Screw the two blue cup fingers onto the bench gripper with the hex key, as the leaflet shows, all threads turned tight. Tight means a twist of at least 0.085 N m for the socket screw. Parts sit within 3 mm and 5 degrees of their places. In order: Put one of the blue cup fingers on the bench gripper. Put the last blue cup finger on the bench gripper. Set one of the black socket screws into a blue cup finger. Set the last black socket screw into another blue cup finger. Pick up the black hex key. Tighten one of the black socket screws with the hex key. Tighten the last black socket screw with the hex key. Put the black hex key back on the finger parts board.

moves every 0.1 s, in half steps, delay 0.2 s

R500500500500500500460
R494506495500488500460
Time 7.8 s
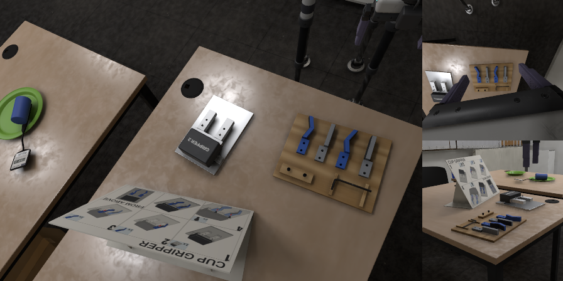C565 R567637355500600499597500474110e649601387

R485518489500468500460
R469532480500440500500e479488478
R458546471500416500460e470504455
R447554464500400500460e465520437
R446558462500394500468e459522436
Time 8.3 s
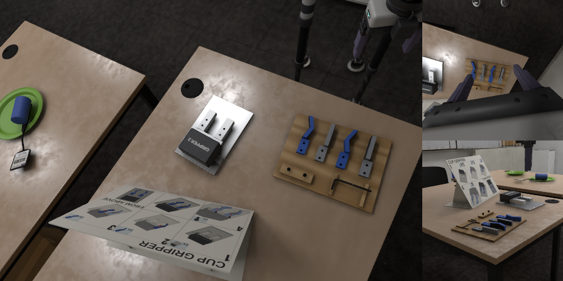C565 R563642352500600499600500505082e647598385

R445556463500392500500e458524437
R445556463500392500500e455532436
R443558462500392500500e454522445
R443560462500392500500e451518451
R446556462497392500500e450520454
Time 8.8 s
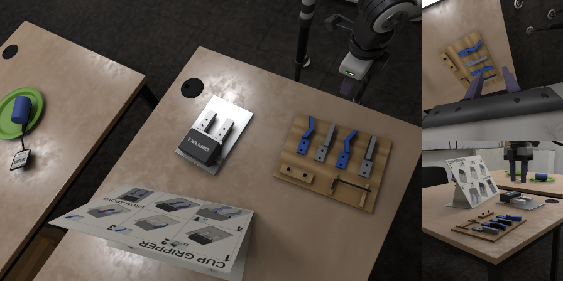C565 R550655343501600500561499579043e636604368

R446556462497392500500e448514458
R443558462498392501500
R443558462500392500500
R447556464500394500500
R450554464497400500500
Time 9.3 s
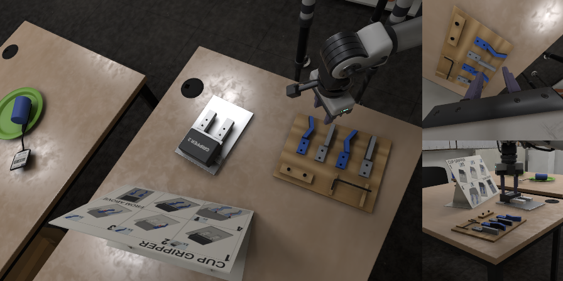C565 R534672332500600501459500591043e622607356

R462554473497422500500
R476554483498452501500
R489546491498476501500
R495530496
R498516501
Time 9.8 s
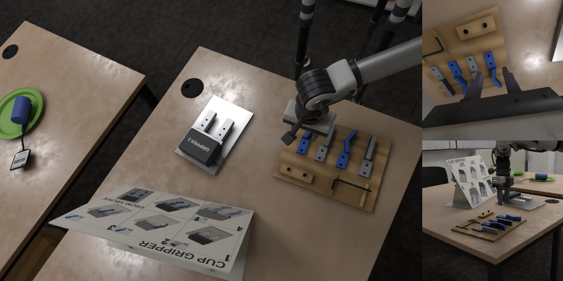C565 R524687325500600500411500545043e609609349

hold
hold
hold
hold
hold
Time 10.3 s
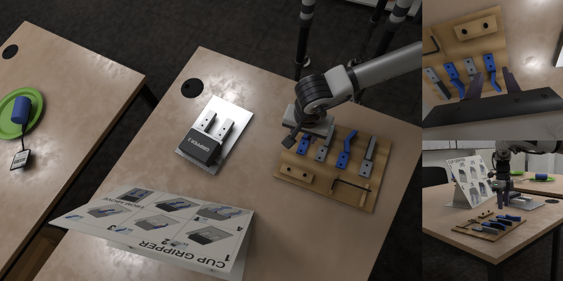C565 R524690325500600500410500543043e609611349

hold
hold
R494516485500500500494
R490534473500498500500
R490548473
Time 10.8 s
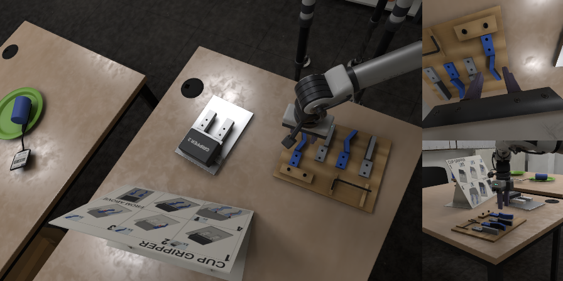C565 R524690324500600500410500544043e609611349

R493548480
R496538491498500501500
R498528497
R500514500
hold
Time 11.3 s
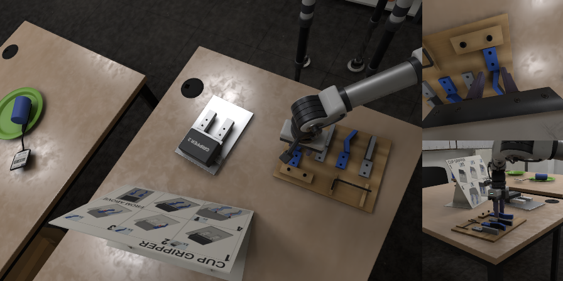C565 R522701319500600500410500543037e605617346

R500500500
R500500500500500500464
hold
hold
hold
hold
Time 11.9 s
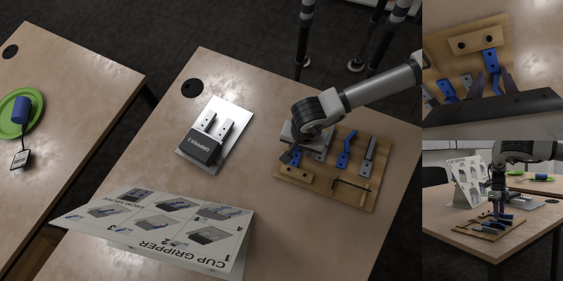C565 R522702319500600499410500543037e605618345

hold
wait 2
R500480500
R498458501
R494430502
R483418504500502500500
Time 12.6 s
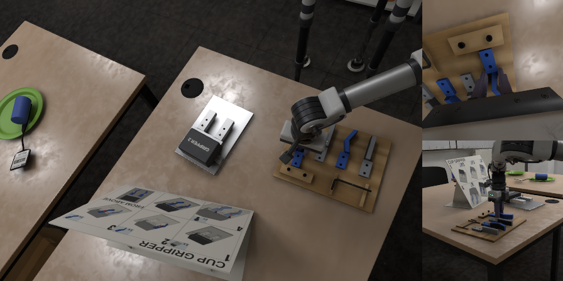C565 R522701319500600499410500543023e605617346

R455434512500504500500
R425462526500506500500
R408484533499508498500
R404492534499508498500
R403498532500508500500
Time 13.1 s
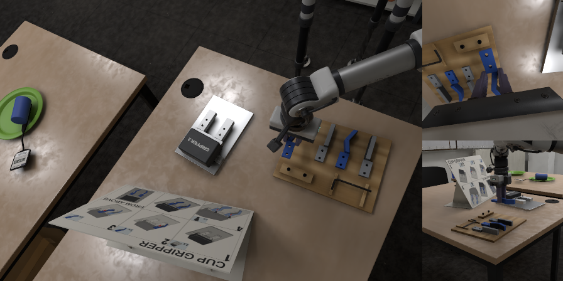C565 R513685322500600499411500545023e599610346

R403498532498506501500
R403498532498506501500
R404496534498508501500
R407498531500508500500
R415500528500506500500
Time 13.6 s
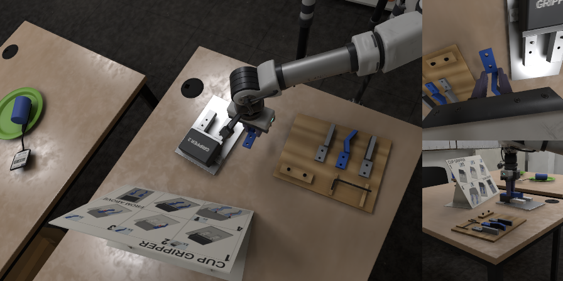C565 R487683331500600499414501551023e576611343

R433510523498506501500
R453520516
R476522507
R492518503
R500510500
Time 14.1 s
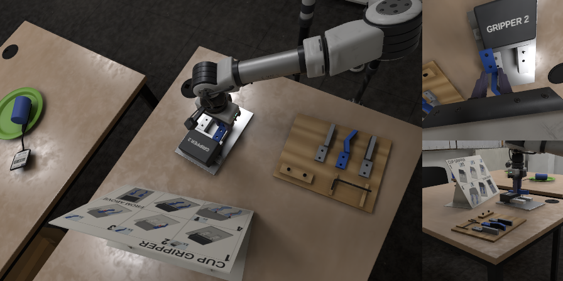C565 R468685337500600498417501556023e557614345

R500504500
hold
hold
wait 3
R508500519503504498500
R515502536507508495500
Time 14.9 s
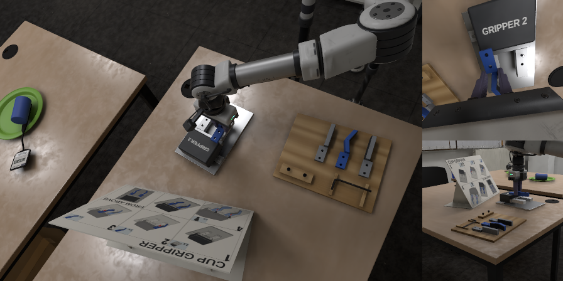C565 R466688338500600498417501556023e556616345

R513506532
R508510519504502499500
R505510507
hold
hold
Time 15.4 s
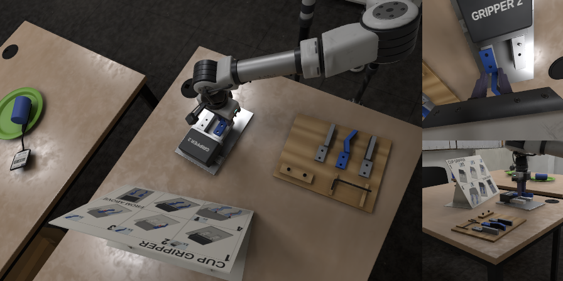C565 R469689344502600501419501559023e557616344

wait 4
R498500501
R497500500
R498504501
R501510502
R504512502
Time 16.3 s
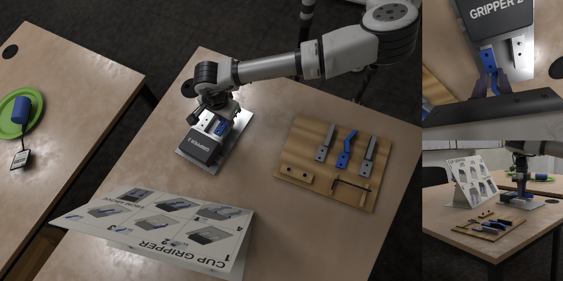C565 R469690344502600502419500559023e557616344

R503512500
R502510499
R500508500
R500504500
hold
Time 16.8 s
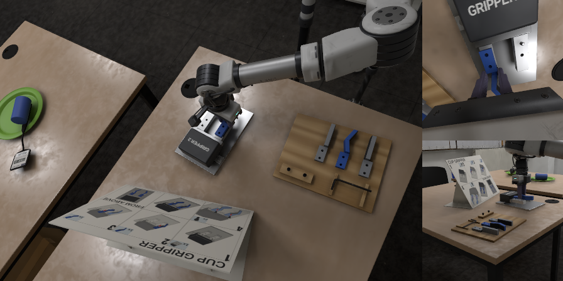C565 R469693344501600502419500559023e557617344

hold
R500506500
R500512500500500500519
R500512500
hold
hold
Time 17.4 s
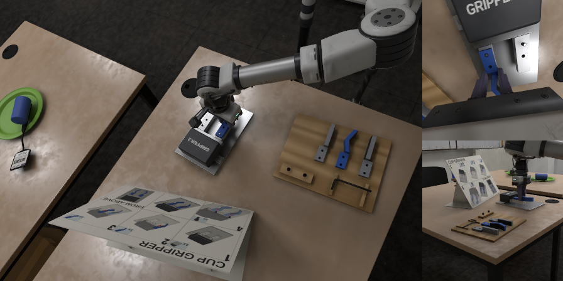C565 R469694344501600502419500559023e557618344

hold
hold
hold
hold
hold
hold
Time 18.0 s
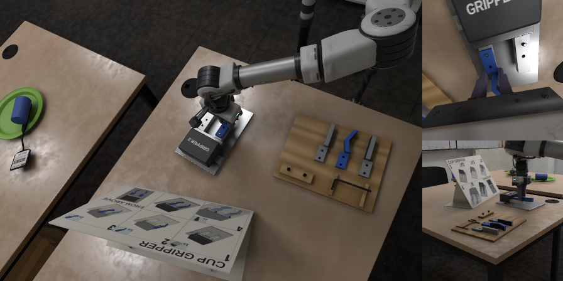C565 R469695344501600501419500559030e557618344

hold
hold
R500476500
R508454497
R540454484500498500500
R574468470500496500500
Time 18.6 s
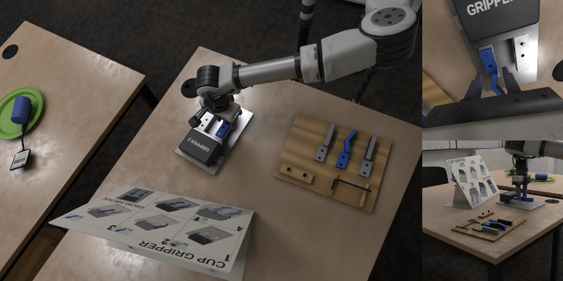C565 R469692344501600502419500559042e557618344

R598484458498494501500
R605494458498494501500
R605500458500494500500
R604500456500494500500
R606500457500494500500
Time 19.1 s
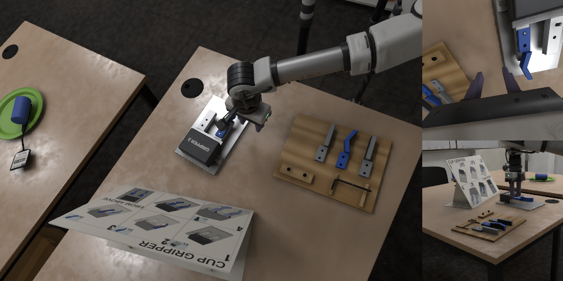C565 R491686335501600501417500555042e577612343

R606500457499494498500
R606500457499494498500
R605500458500494500500e589504525
R605500458500492500500
R604500456500492500500
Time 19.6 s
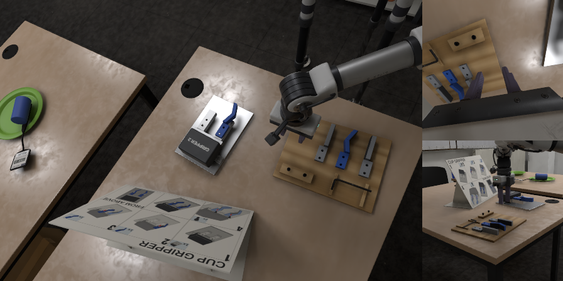C565 R519686324501600500414501551042e602610347

R602500457498494501500
R597504461498494501500
R576520469
R548534478
R522534489499498498500
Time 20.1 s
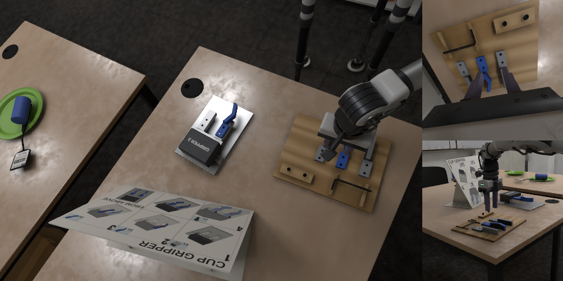C565 R545687313499600499411500545042e622611356

R508524497
R501514502
R500506500
hold
hold
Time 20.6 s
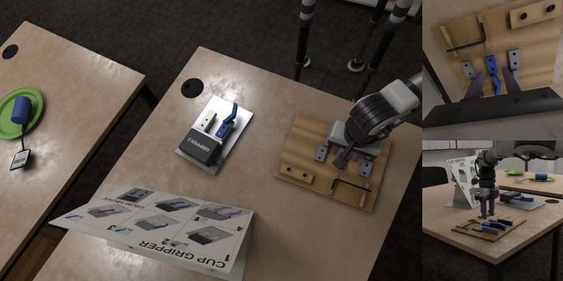C565 R550693311500600499410501544042e626614357

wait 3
R500512500500500500494
R500528497500498500500
R500536497
R500534500
R501528502
